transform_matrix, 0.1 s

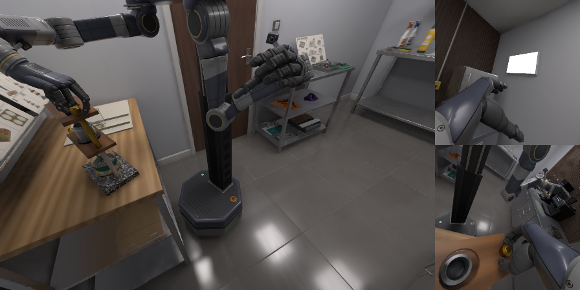R 484 42 1179, -1 1 -100, -79 61 1, 32, tips 16 24 124, 23 70 125, 6 71 125, -10 40 66, -21 39 60. L 240 478 1280, 92 -28 -26, -38 -63 -67, 96, tips 15 12 123, 21 -106 124, 4 -106 125, -13 -107 122, -28 -104 102. Base. Camera 497 667 1385, -53 -58 -62, -71 70 -5
right matrix: -0.609 -0.793 -0.009 0.484 -0.793 0.609 0.008 0.042 -0.001 0.012 -1.000 1.179; gripper: 0.032; thumb: 0.016 0.024 0.124; index: 0.023 0.070 0.125; middle: 0.006 0.071 0.125; ring: -0.010 0.040 0.066; little: -0.021 0.039 0.060
left matrix: -0.027 -0.381 0.924 0.240 -0.720 -0.634 -0.282 0.478 0.693 -0.673 -0.257 1.280; gripper: 0.096; thumb: 0.015 0.012 0.123; index: 0.021 -0.106 0.124; middle: 0.004 -0.106 0.125; ring: -0.013 -0.107 0.122; little: -0.028 -0.104 0.102
base: 0.000 0.000 0.000

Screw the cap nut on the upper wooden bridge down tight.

right matrix: -0.460 -0.888 0.000 0.484 -0.888 0.460 0.003 0.042 -0.003 0.002 -1.000 1.179; thumb: 0.015 0.024 0.124; middle: 0.006 0.071 0.126; little: -0.022 0.039 0.060
left matrix: -0.027 -0.381 0.924 0.240 -0.722 -0.632 -0.282 0.479 0.692 -0.674 -0.258 1.280
